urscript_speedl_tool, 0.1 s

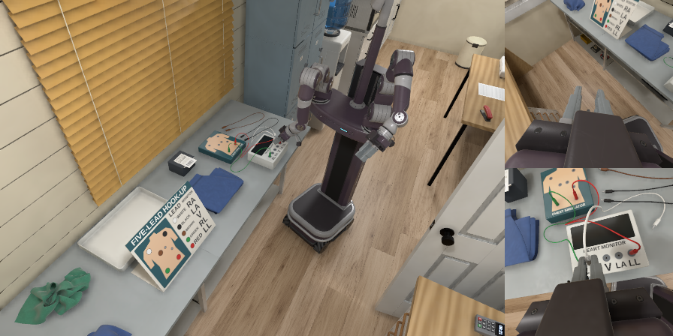R 191 1297 1540, -54 80 26, 51 6 86, 10. L 517 998 1096, -64 69 -35, -26 23 94, 28. Base. Camera 2253, 3 70 71, 100 -4 0

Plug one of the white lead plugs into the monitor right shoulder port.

speedl(in_tool([-0.082, 0.013, 0.098, -0.08, 0.47, -0.11]), a=5) # right
rq_move(255) # right
speedl(in_tool([-0.003, 0.000, -0.005, 0.00, 0.00, 0.00]), a=5) # left
rq_move(180) # left
set_base([0.000, 0.000, 0.00])
